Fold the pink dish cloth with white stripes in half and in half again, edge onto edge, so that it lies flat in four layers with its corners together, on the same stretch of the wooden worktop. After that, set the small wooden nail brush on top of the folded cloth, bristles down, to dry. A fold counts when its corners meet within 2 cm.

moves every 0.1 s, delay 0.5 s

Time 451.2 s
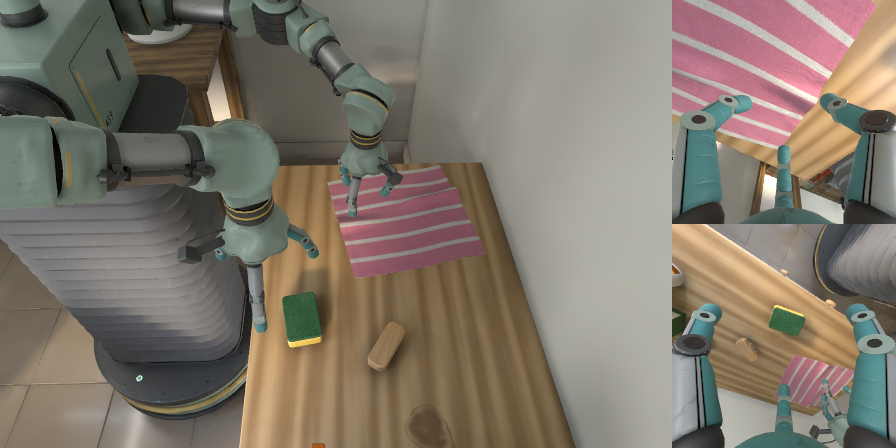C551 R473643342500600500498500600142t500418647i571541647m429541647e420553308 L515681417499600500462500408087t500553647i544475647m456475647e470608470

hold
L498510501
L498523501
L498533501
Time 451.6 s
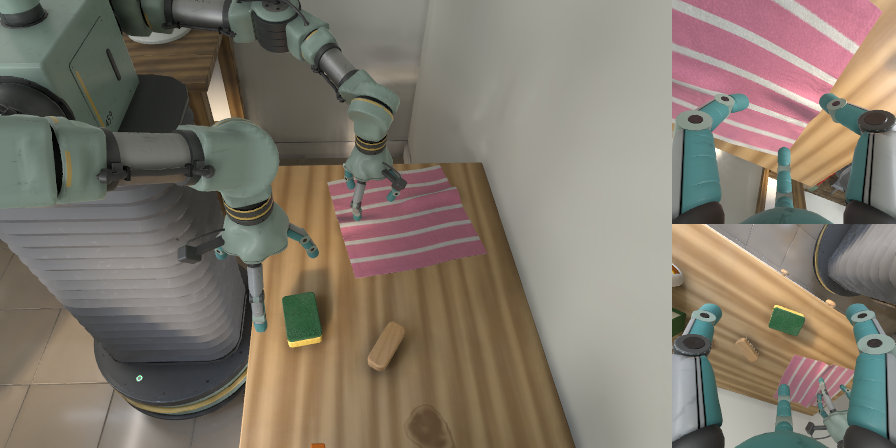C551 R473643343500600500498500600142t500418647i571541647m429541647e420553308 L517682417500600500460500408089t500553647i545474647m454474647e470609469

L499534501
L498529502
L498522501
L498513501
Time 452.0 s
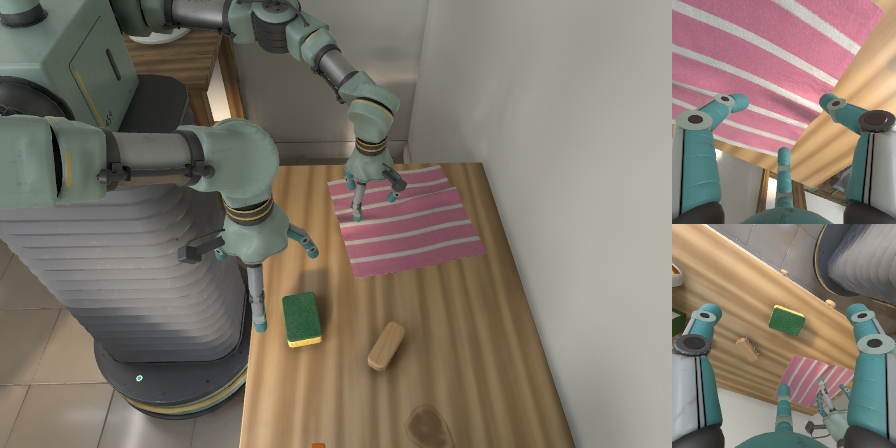C551 R473643342500600500498500600142t500418647i571541647m429541647e420553308 L517686417500600500460500408089t500553647i545474647m454474647e470611468

hold
hold
Li501500500
hold
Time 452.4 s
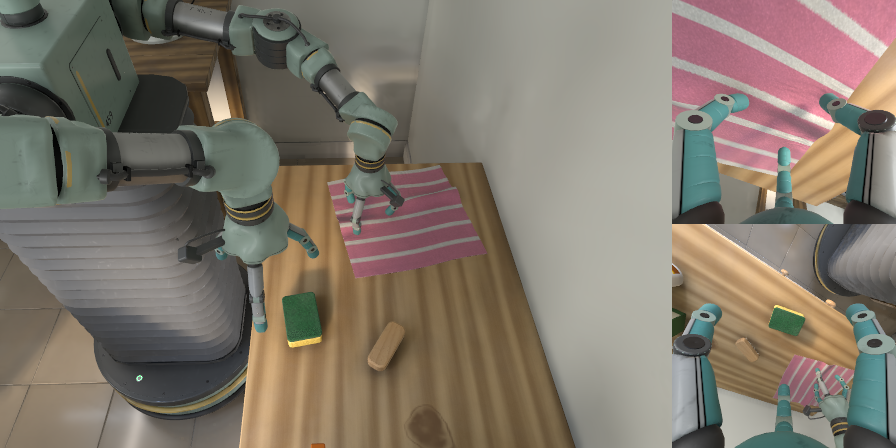C551 R473643342500600500498500600142t500418647i571541647m429541647e420553308 L517696417500600500460500408089t500553647i545474647m454474647e469618466

hold
R499499501t500508500i493496500m507496500 L490502501
Rt500512500i490494500m510494500 L481502500i502500501
Rt500511500i490494500m510494500 L470502498
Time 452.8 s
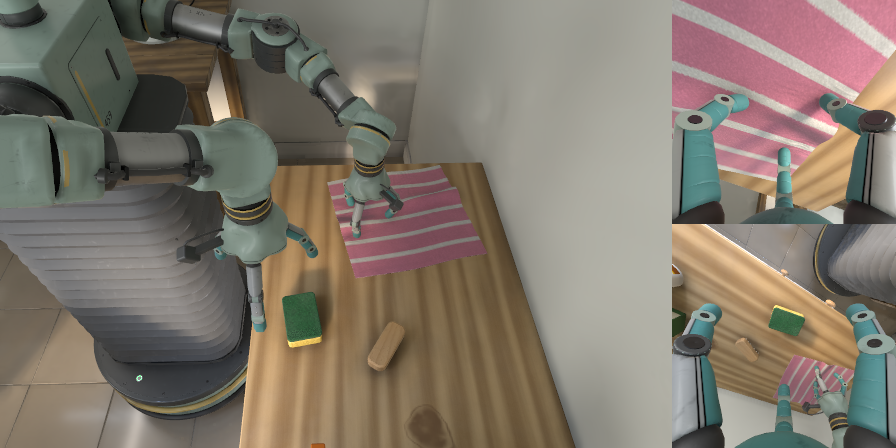C551 R473643342500600500498500600142t500418647i571541647m429541647e420553308 L517696417500600500460500408089t500553647i545473646m454474646e469619465

Rt500508499i491495499m509495499 L463502497t500501500e502503521
Rt500506500i491495500m509495500 L459502497t500501499i499501500m499501501
Rt500505500i491495500m509495500 L458502497i498501500
Rt500506500i490494500m510494500 L458502497i497501500
Rt500507500i490494500m510494500 L459502497i497501500m497502501
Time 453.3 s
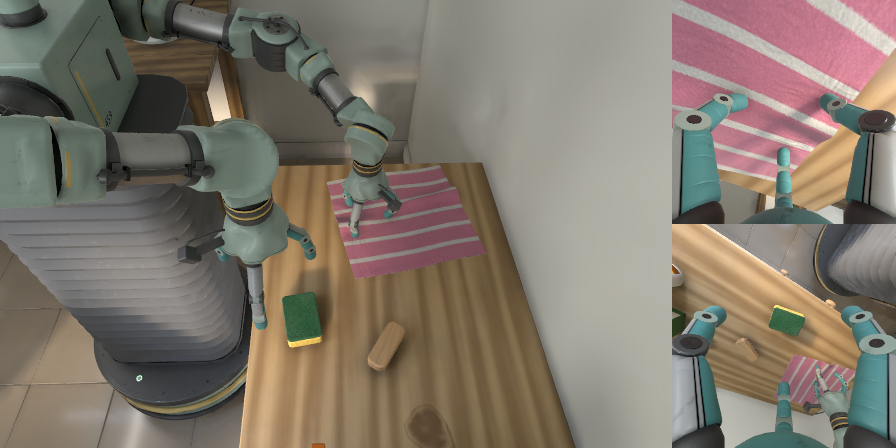C551 R473644342500600500498500600128t500428647i563536647m438536647e420553308 L514696416501600500460500408091t500553647i547473647m455473646e470618469

Rt500508500i490494500m510494500 L460502497t500499501m496502501
Rt500508500i490494500m510494500 L461502498i497502500
Rt500508500i490494500m510494500 L466502498m496502501
Rt500508500i490494500m510494500 L472501499m496502501
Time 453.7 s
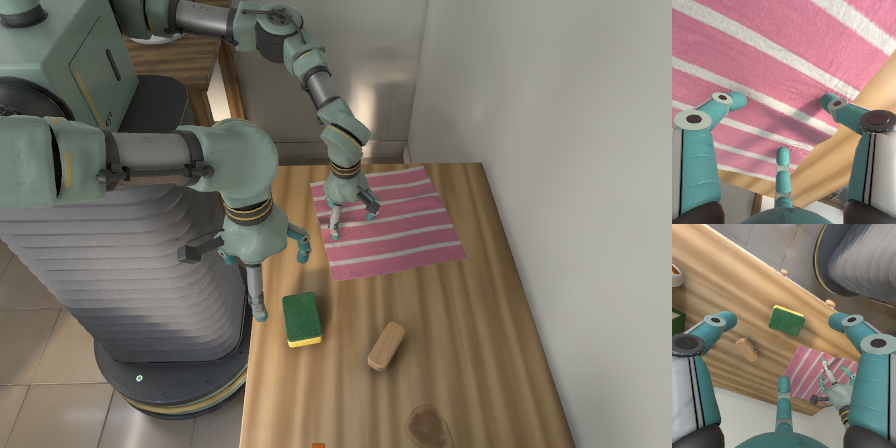C551 R473643343500600500498500600107t500436647i552530647m448530647e420553308 L502696415501600501460501408091t500554646i548473647m456473646e470618475

Rt500509500i489494500m511494500 L482499500m496502501
Rt500511500i489494500m511494500 L490494501
Rt500512500i489494500m511494500 L495482501
Rt500512500i495497500m505497500 L497470501i500499500
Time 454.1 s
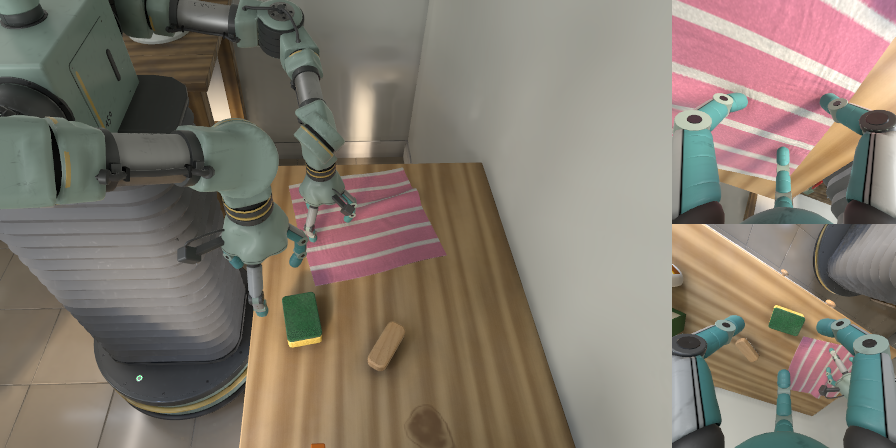C551 R473643342500600500498500600082t500445647i540523647m460523647e420553308 L490696413501600501460501408089t500553647i546474647m456473647e470617478

Rt500512500i495497500m505497500 L498471501i501499500m502499499
Rt500513500i496498500m504498500
Rt500502499i495497498m505497498
Rt500508497i486492494m514492494 Lm501499500
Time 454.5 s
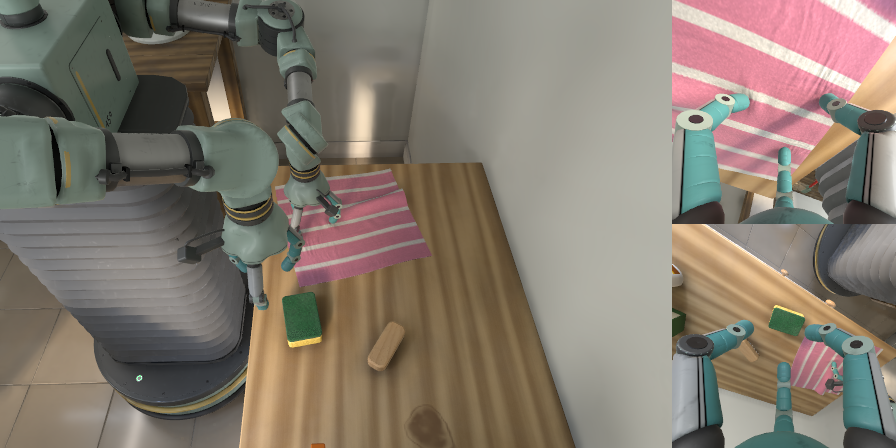C551 R473644342500600500498500600052t500459647i526515647m474515647e420553308 L484695413500600500460500408090t500553647i545474647m452475648e470617479

Rt500503499i497498499m503498499 L500498501
Rt500511497i491495496m509495496
Rt500499502i507504503m493504503
Rt500499502
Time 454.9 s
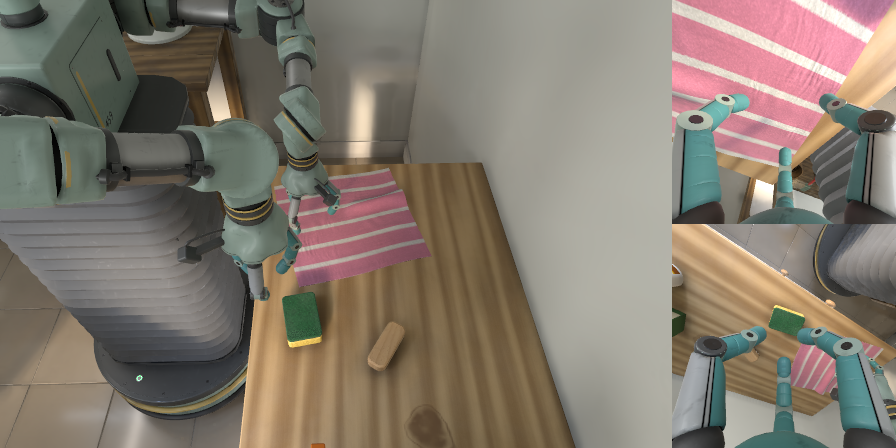C551 R473643343500600500498500600035t500472647i521512647m479512647e420553308 L484688413500600500460500408089t500553647i545474647m453474647e471612480

R497497502 L498498502
L498497502
hold
hold
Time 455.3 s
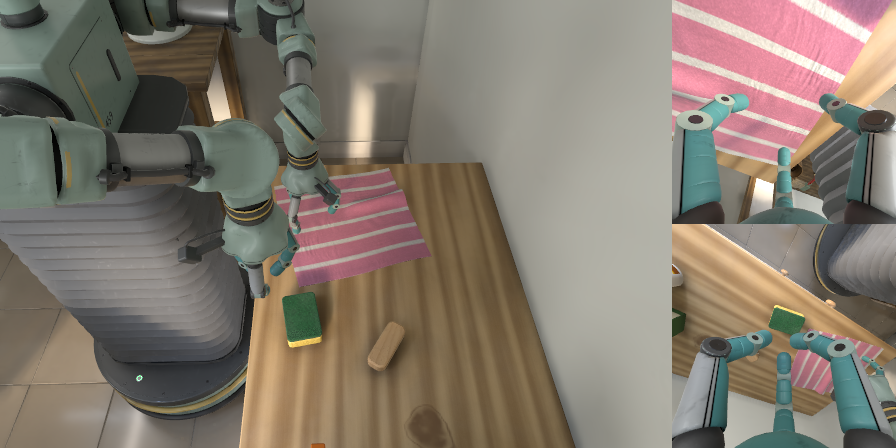C551 R473644342500600500498500600018t500479644i513507643m487507643e420553308 L484688413500600500460500408089t500553647i545474647m454473647e471612480

hold
L497477506
L494457513e500475516
L489442525
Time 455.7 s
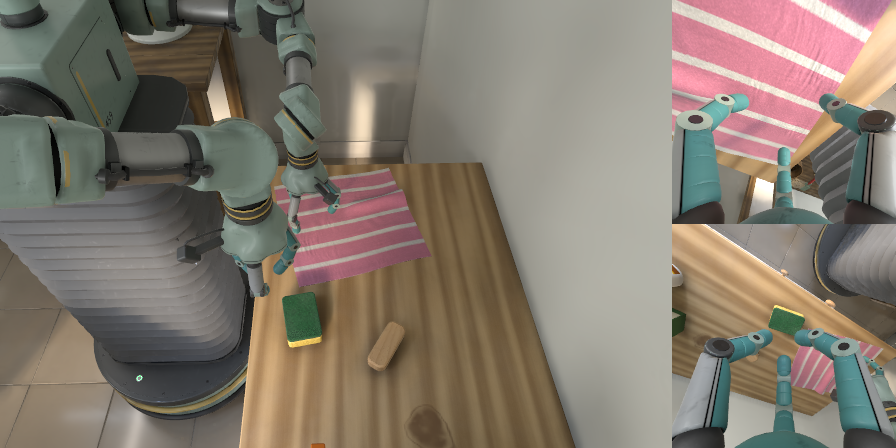C551 R473643343500600500498500600031t500476647i520512646m480512646e420553308 L484688413500600500460500408089t500553647i545474647m454473647e471611480

L483443536
L479451547
L477459553
L475465558
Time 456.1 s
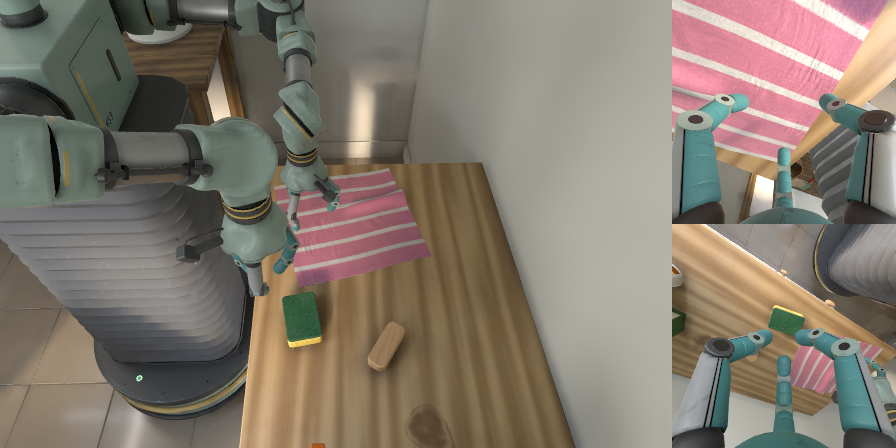C551 R473643343500600500498500600031t500476647i520512647m480512647e420553308 L483680415500600500460500408089t500553647i545474647m454473647e471608482

L474468560
L473470561
L473470561
L474470560
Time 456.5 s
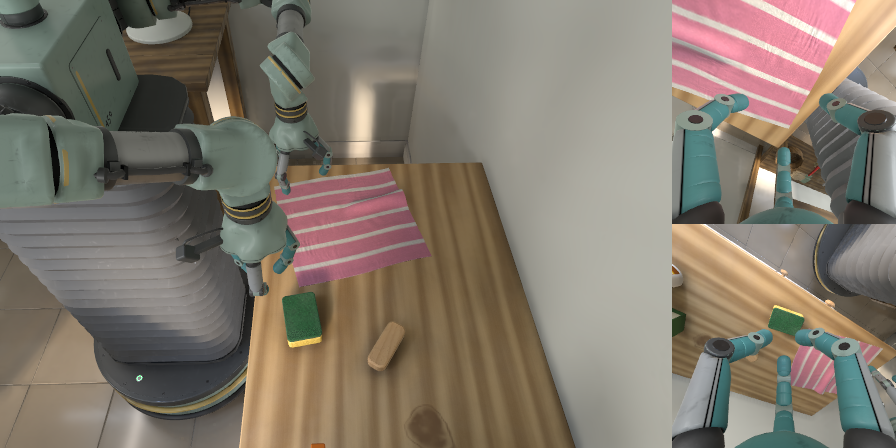C551 R473643343500600500498500600031t500476647i520512647m480512647e420553308 L478665428501600500460500408089t500553647i545474647m454473647e469596497

L473470560
L473471561
L473471561
L473471561
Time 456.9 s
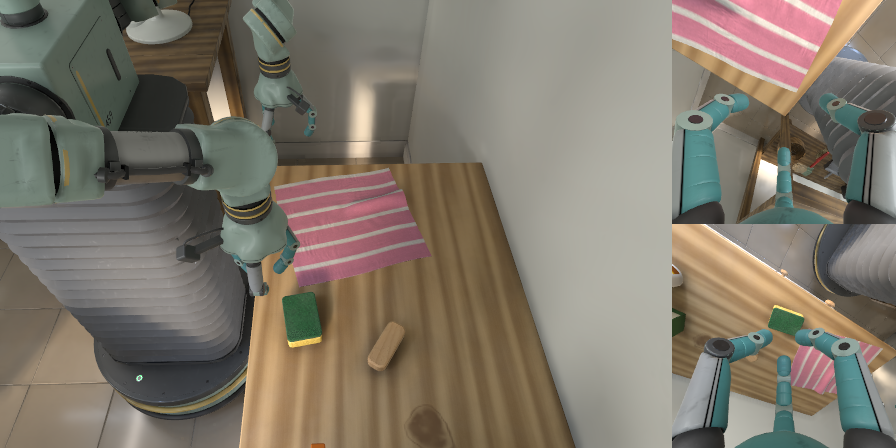C551 R473643343500600500498500600031t500476647i520512647m480512647e420553308 L469655447501600500460500408089t500553647i545474647m454473647e461589517

L474470560
L473470560
L473470560
L474472558
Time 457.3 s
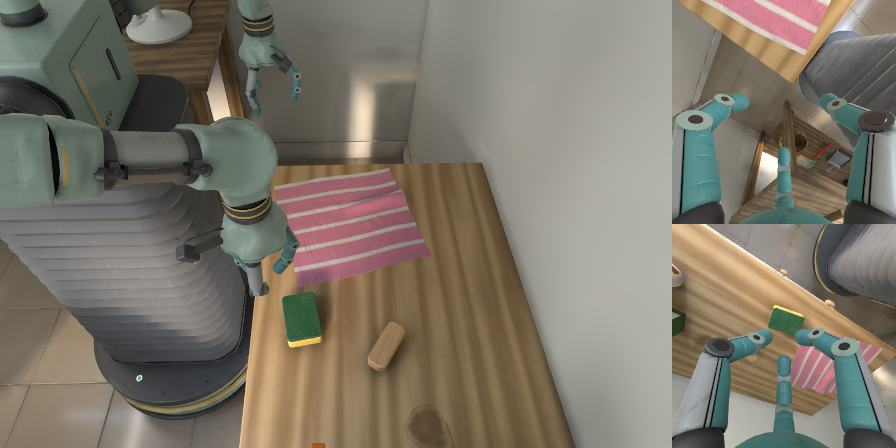C551 R473643343500600500498500600031t500476647i520512647m480512647e420553308 L461646467501600500460500408089t500553647i545474647m454473647e448584537

L475473555
L478476549
L482479542
L488486527
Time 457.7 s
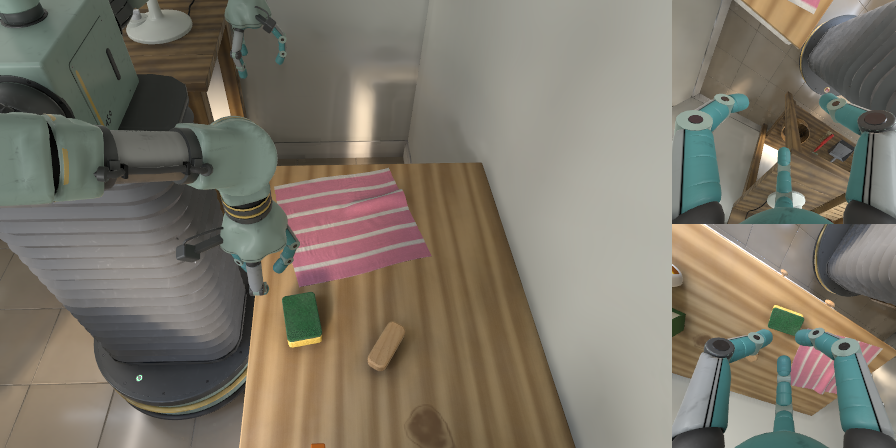C551 R473643343500600500498500600031t500476647i520512647m480512647e420553308 L452636487501600499460500408089t500553647i545474647m454473647e428581554

L493492514
hold
hold
hold
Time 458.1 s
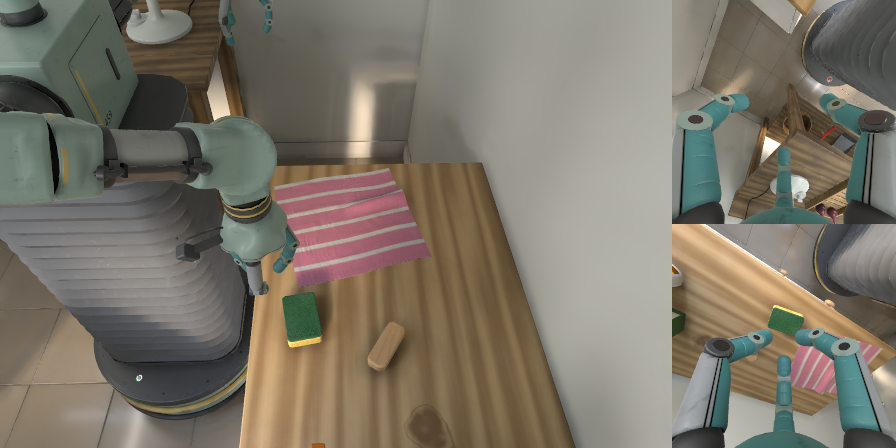C551 R473643343500600500498500600031t500476647i520512647m480512647e420553308 L444627506500600499460499408089t500553647i545474647m454473647e409584564

L499499499
hold
hold
R499499499
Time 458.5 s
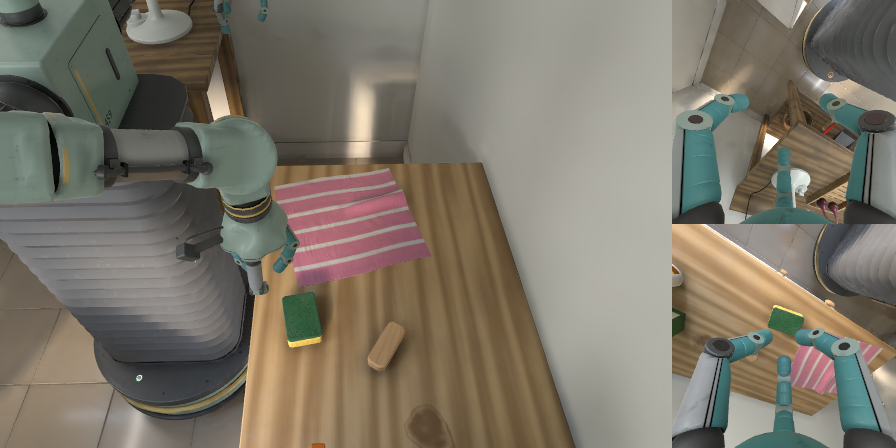C551 R473643343500600500498500600031t500476647i520512647m480512647e420553308 L443626508500600500460500408089t500553647i545474647m454473647e406584565

R498498496500501499500
R497497492500502499500
R495497488500503499500
R493496484501504499500
R491496480501504498500
R489497476502505498500
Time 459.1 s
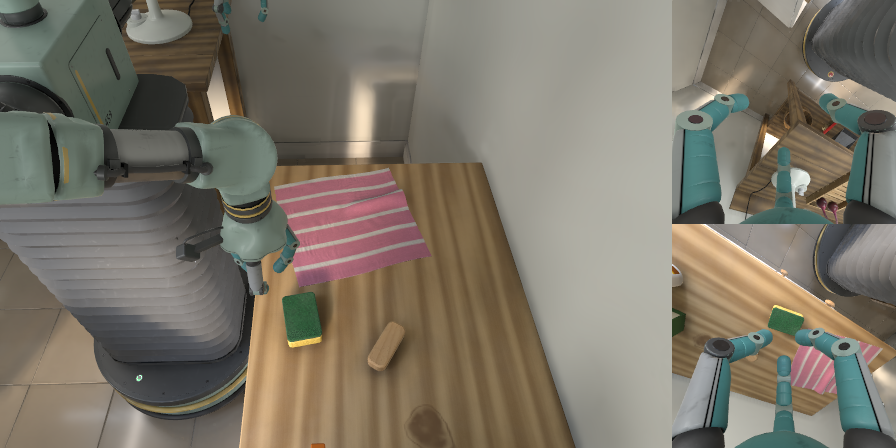C551 R473643343500600500498500600031t500476647i520512647m480512647e420553308 L443626508500600500460500408089t500553647i545474647m454473647e406584565

R487498473502506498500
R485500472503507498500
R483502472503507498500
R481504473504507498500
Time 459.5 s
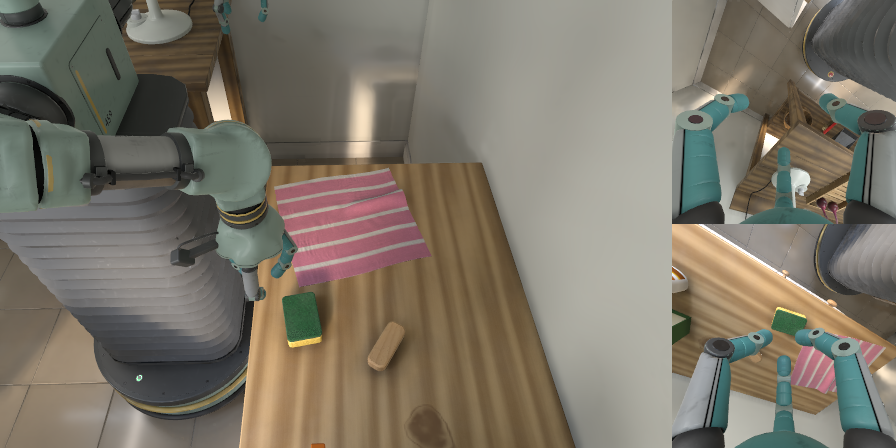C551 R471642338501600501502499600031t500476647i520512647m480512647e415554304 L443626508500600500460500408089t500553647i545474647m454473647e406584565

R480508475506507499500
R479512478507506499500e469532476
R479516482508505499500e471537477
R480520488509504499500e475544478
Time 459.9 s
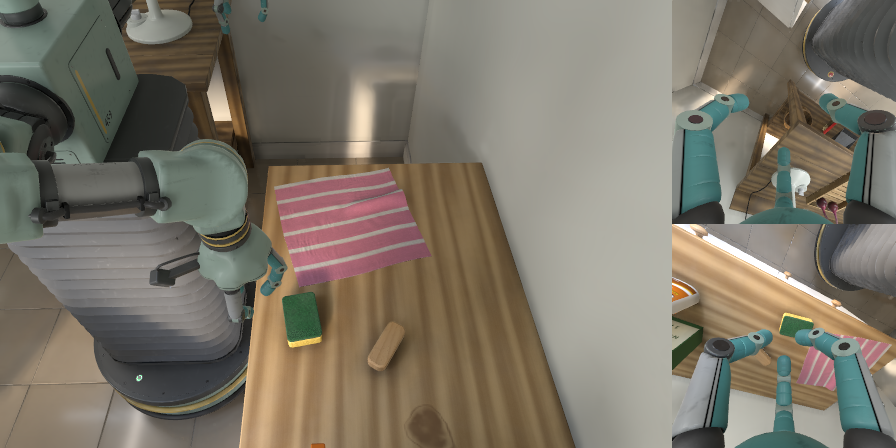C551 R467642329504600504509496599031t500476647i520512647m480512647e406558298 L443626508500600500460500408089t500553647i545474647m454473647e406584565

R482524495510502500500e479547480
R485527503511500500500e484552482
R488529512511498500500e489555484
R492530520512496500500e496558487
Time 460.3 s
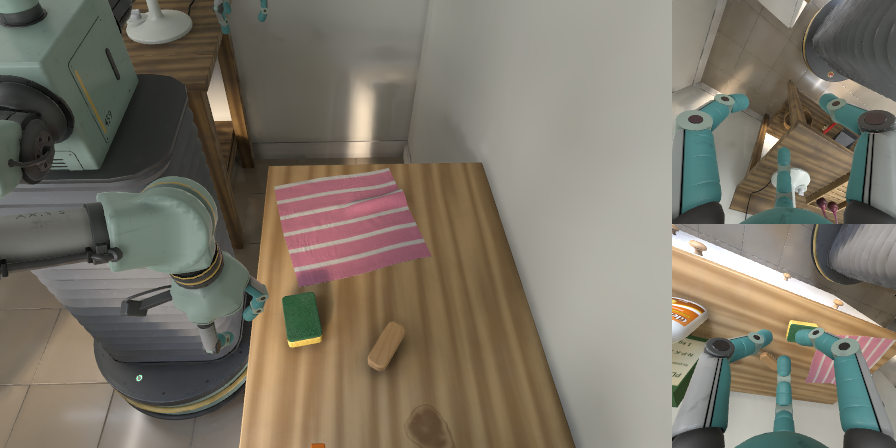C551 R461646322506599511516488598031t500476647i520512647m480512647e394568290 L443626508500600500460500408089t500553647i545474647m454473647e406584565

R496530528512493500500e504561490
R500529536512490500500e514561494
R504526543511487499500e522561498
R507523549510485499500e530557502
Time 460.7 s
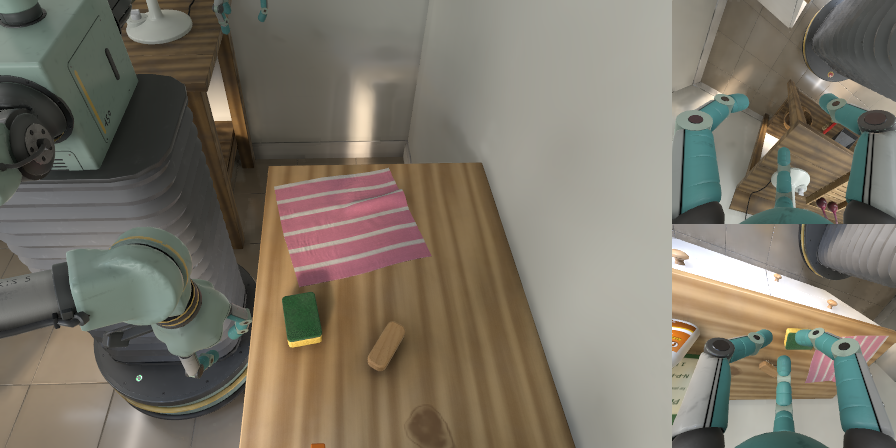C551 R456653321507597522518477596031t500476647i520512647m480512647e387584283 L443626508500600500460500408089t500553647i545474647m454473647e406584565

R510518553508483498500e537553507
R511514556506481498500e544546511
R512509558505479497500e551538516
R511505559503478496500e554529519
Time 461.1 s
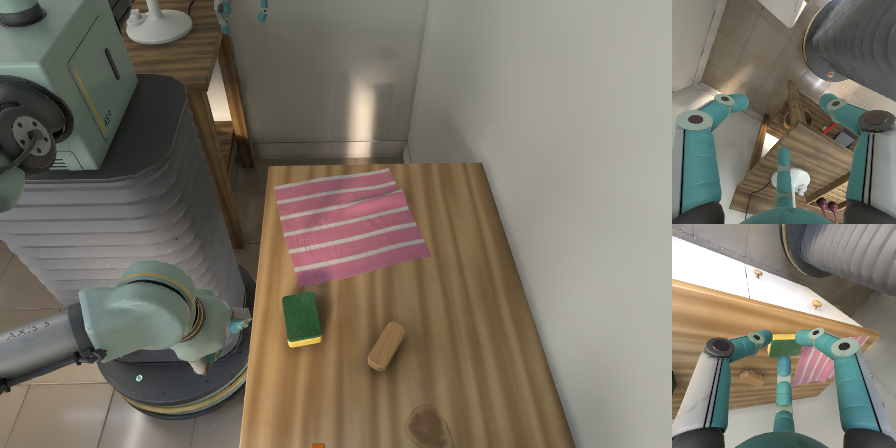C551 R455663330504593536510464593031t500476647i520512647m480512647e390603281 L443626508500600500460500408089t500553647i545474647m454473647e406584565

R511500558501477495500e557520522
R510497555499476495500e559511525
R509495552496476494500e559503527
R507493547494476494500e558497530
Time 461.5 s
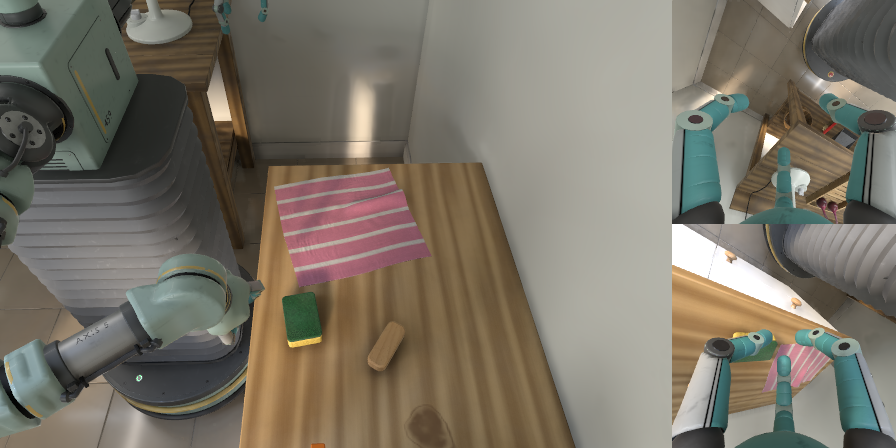C551 R459670348498590544491456589031t500476647i520512647m480512647e403619284 L443626508500600500460500408089t500553647i545474647m454473647e406584565

R506491543493477493500e555490531
R505490538492478493500e551483531
R505490533491479492500e547480532
R504489527489480492500e543476532
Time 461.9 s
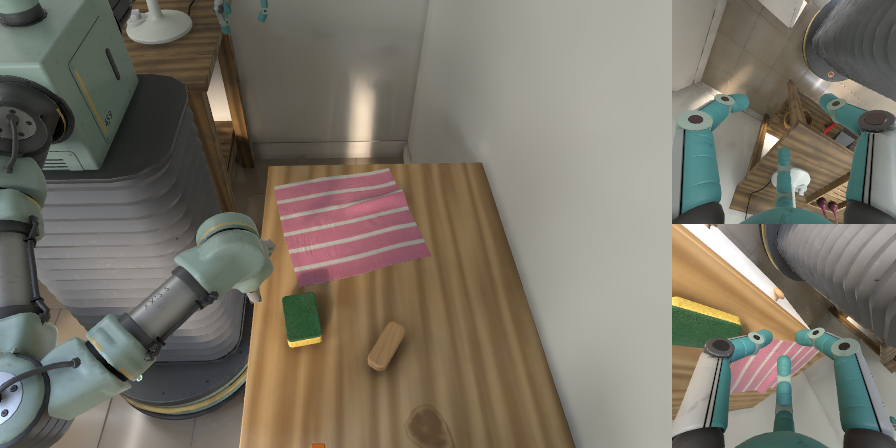C551 R463671369490590543463456582031t500476647i520512647m480512647e422624291 L443626508500600500460500408089t500553647i545474647m454473647e406584565

R504489522489482492500e538474532
R504489518489484492500e533471530
R504490514489486492500e528472528
R504491511489488493500e525472527
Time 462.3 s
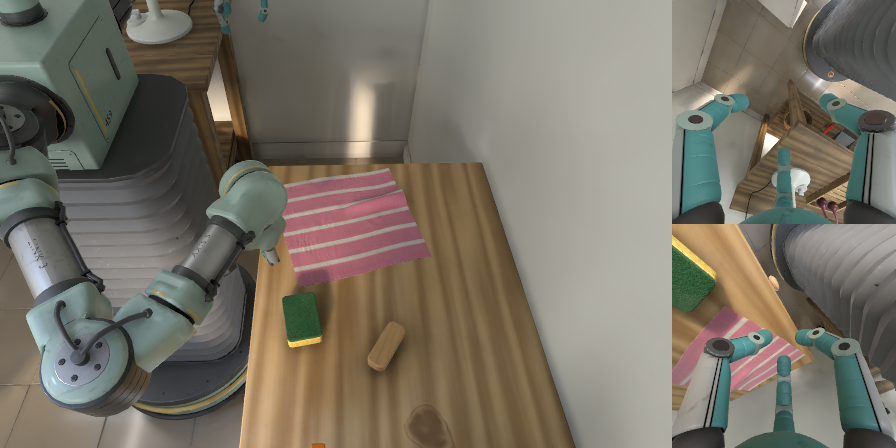C551 R465668382487594532439467573031t500476647i520512647m480512647e439620302 L443626508500600500460500408089t500553647i545474647m454473647e406584565

R503491508490489493500e520474525
R503491506491490494500e516476521
R503492504492492495500e513479519
R502493502493494496500e510484515
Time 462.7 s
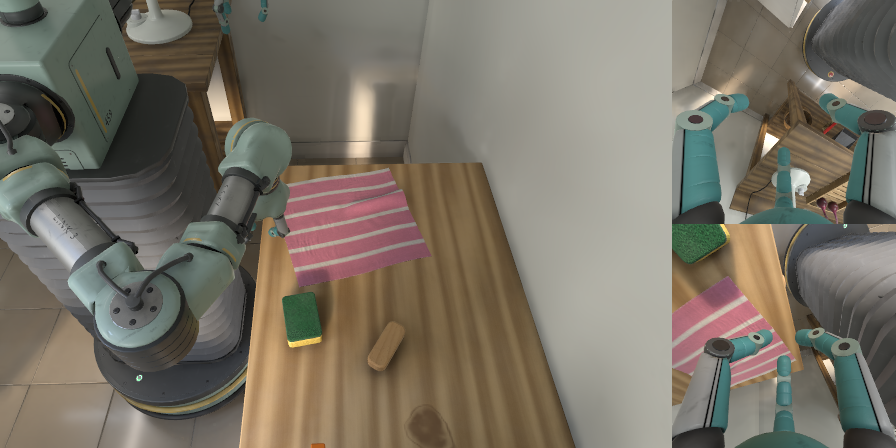C551 R466665388491598517424482562031t500476647i520512647m480512647e451611311 L443626508500600500460500408089t500553647i545474647m454473647e406584565

R502495501495496497500e507488511
R501496500497497498500e504491507
hold
R499498500499499499500
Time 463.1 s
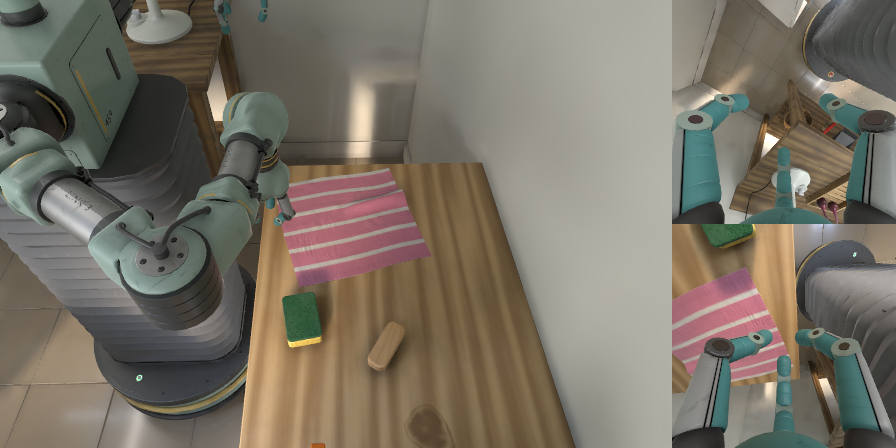C551 R468663391497600505416495554031t500476647i520512647m480512647e456602319 L443626508500600500460500408089t500553647i545474647m454473647e406584565

hold
hold
R499499499
hold
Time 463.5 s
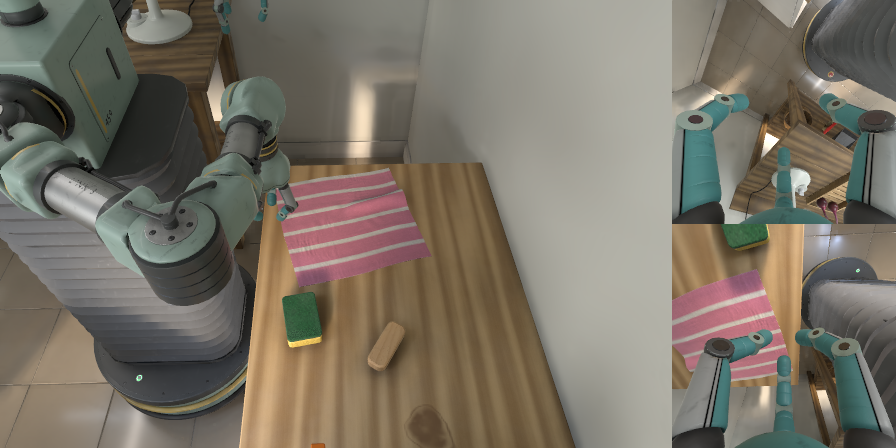C551 R469661391499600501414499551031t500476647i520512647m480512647e458599321 L443626508500600500460500408089t500553647i545474647m454473647e406584565

hold
hold
R499499498
R499500497
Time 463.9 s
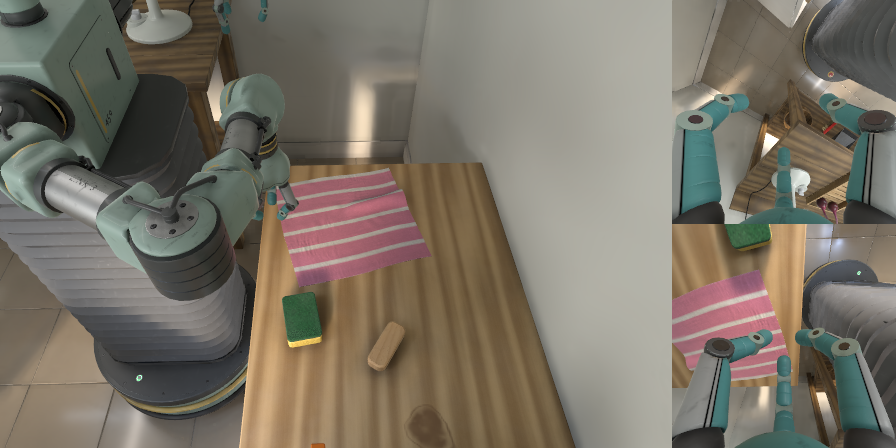C551 R469661391500600500414500550031t500476647i520512647m480512647e458598322 L443626508500600500460500408089t500553647i545474647m454473647e406584565

hold
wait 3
R500506514
R501514530
R501523547
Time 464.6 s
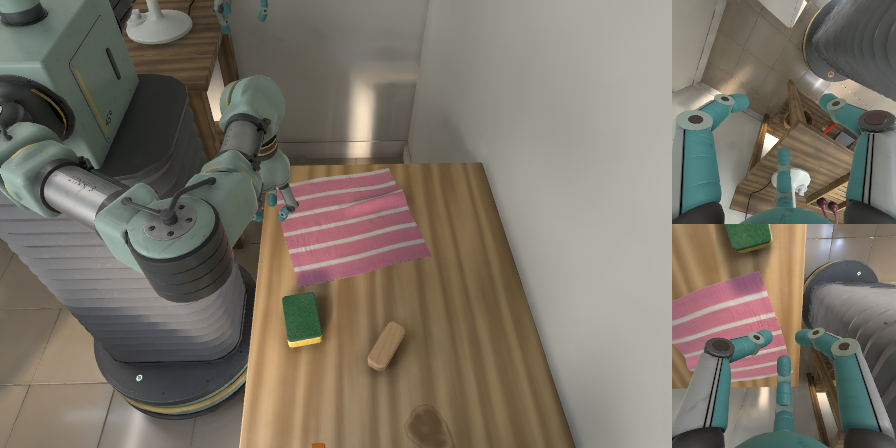C551 R469662390500600500414500550031t500476647i520512647m480512647e458599321 L443626508500600500460500408089t500553647i545474647m454473647e406584565

R501528556
R501531560
R501531561
R501531561
R501532560
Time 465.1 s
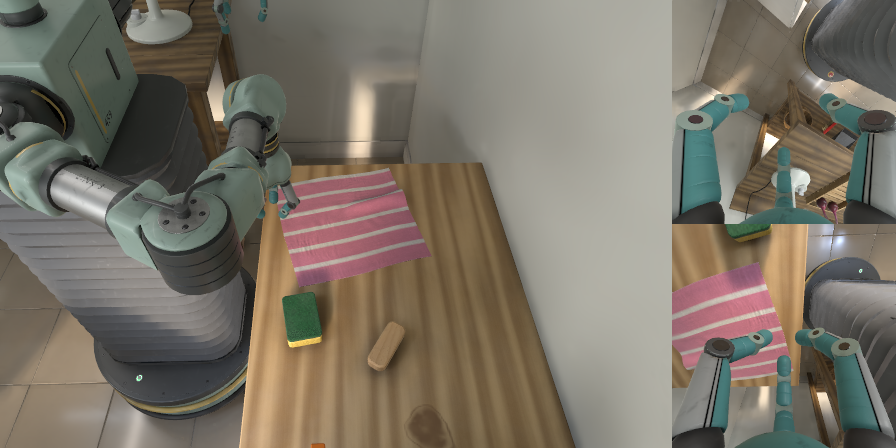C551 R469666398500600500414500550031t500476647i520512647m480512647e463601329 L443626508500600500460500408089t500553647i545474647m454473647e406584565

R501534554
R501536546
R500536533
R499535521
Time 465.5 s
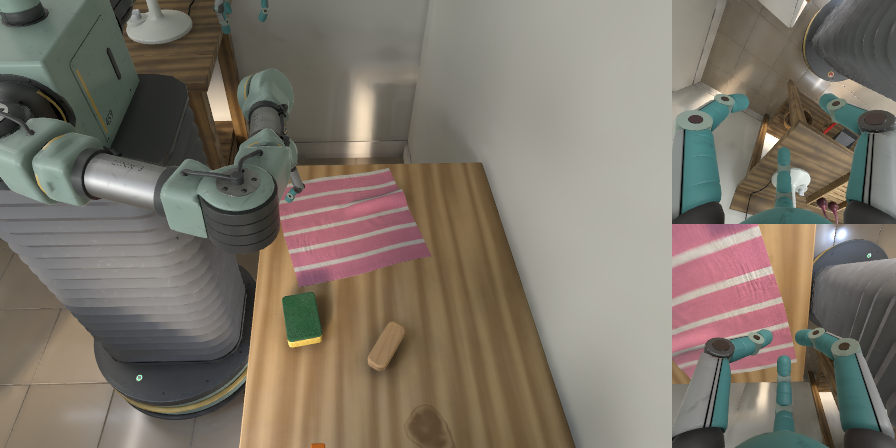C551 R470677421500600499414500550031t500476647i520512647m480512647e471610349 L443626508500600500460500408089t500553647i545474647m454473647e406584565

R499530510
R499523504
R499514500
hold
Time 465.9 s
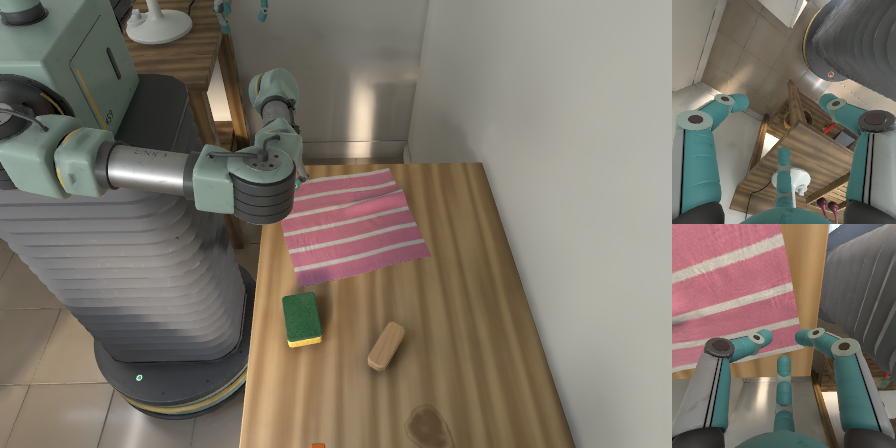C551 R471690436500600499414500550031t500476647i520512647m480512647e472619366 L443626508500600500460500408089t500553647i545474647m454473647e406584565

hold
hold
hold
Ri494497501m506497501
